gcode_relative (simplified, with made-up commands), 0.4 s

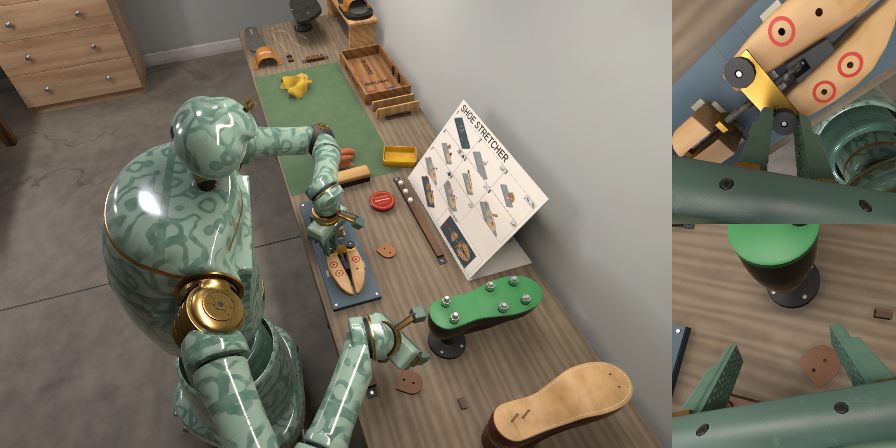R 474 -245 120, 50 29 -82, 50 -87 0, 84. L 348 82 68, 1 0 -100, -70 -72 0, 21. Base. Camera 292 -664 1015, 7 66 -75, 99 -15 -4

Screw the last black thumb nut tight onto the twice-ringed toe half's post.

T2 G91 G1 X0.2 Y0.2 Z0.1 A0.5 B0.0 C-13.2 S31.2
